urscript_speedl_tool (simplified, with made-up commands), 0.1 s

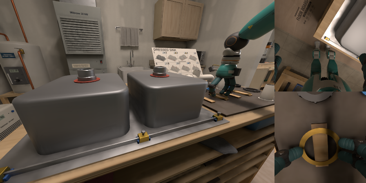R 405 173 430, 0 100 0, 96 0 28, 54, tips 0 -35 136, 12 35 138, -12 36 138. L -309 -153 107, 0 100 0, 70 0 72, 126, tips 0 75 145, 12 -74 147, -12 -74 147. Base. Head -46 20. Camera 196, 0 34 94, 100 0 0

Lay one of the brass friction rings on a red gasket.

right: speedl(in_tool([-0.001, 0.000, -0.023, 0.00, 0.00, 0.00]), a=5)
right: rq_move(177)
right: set_thumb([0.000, 0.000, 0.000])
right: set_index([0.000, 0.000, 0.000])
right: set_middle([0.000, 0.000, 0.000])
left: speedl(in_tool([0.000, 0.000, 0.000, 0.00, 0.00, 0.00]), a=5)
left: rq_move(0)
left: set_thumb([0.000, 0.000, 0.000])
left: set_index([0.000, 0.000, 0.000])
left: set_middle([0.000, 0.000, 0.000])
set_base([0.000, 0.000, 0.00])
set_head([0.00, 0.00])
